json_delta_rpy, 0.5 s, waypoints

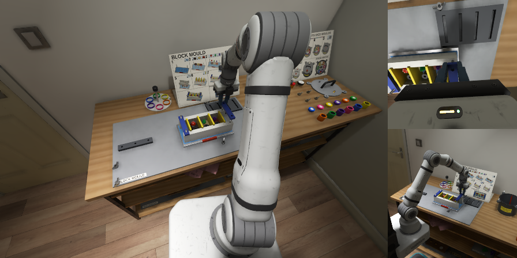R 602 -71 138, 0 1 -100, 21 -98 -1, 23. Base. Camera 0 142 678, 63 -6 -77, -10 -99 0

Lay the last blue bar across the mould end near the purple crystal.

{"arm": {"position": {"x": -0.8, "y": 0.2, "z": -12.3}, "rotation": {"roll": 0.0, "pitch": 0.1, "yaw": 0.0}, "grip": 0.13}, "base": {"forward": 0.1, "left": 0.0, "turn_left": 0.0}}
